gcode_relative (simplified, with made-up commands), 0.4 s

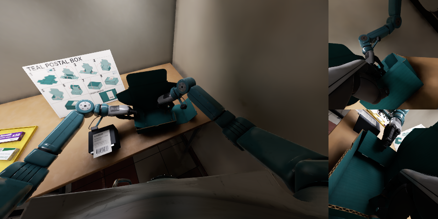R 508 -51 881, 3 -6 -100, 29 96 -5, 0, tips 18 35 106, 20 50 107, 7 45 62. L 453 130 900, 8 -44 -89, -14 88 -45, 0, tips 15 -46 121, 16 -77 125, 6 -45 63. Base. Head -6 54. Camera 116 -5 1417, 59 -6 -81, -10 -99 0

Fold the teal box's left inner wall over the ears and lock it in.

T2 G91 G1 X-0.2 Y1.8 Z0.5 A3.2 B0.5 C0.0 S0.3
